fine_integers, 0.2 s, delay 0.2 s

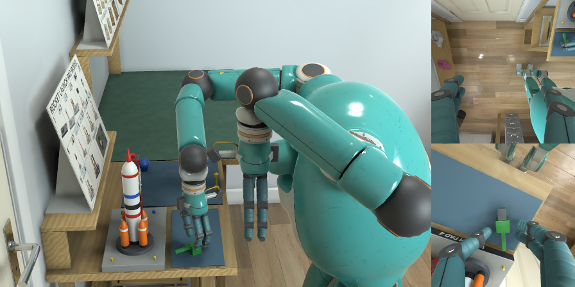R 378 35 52, 0 0 -100, -48 88 0, 40, tips 0 -29 145, 12 28 147, -12 28 147. L 259 391 369, 0 0 -100, 0 -100 0, 126, tips 0 75 145, 12 -74 147, -12 -74 147. Base. Camera 338 1277 941, -1 -90 -44, -100 1 0
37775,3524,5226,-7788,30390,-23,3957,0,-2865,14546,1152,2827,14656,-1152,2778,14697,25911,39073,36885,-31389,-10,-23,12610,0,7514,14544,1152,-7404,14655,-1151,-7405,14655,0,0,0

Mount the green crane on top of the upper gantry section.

37771,3467,2768,-7785,30387,-19,700,0,-1319,14243,1152,1480,14452,-1151,1329,14444,25926,39057,36854,-31387,-8,-17,12610,0,7514,14544,1151,-7404,14655,-1152,-7405,14655,-1,-14,0
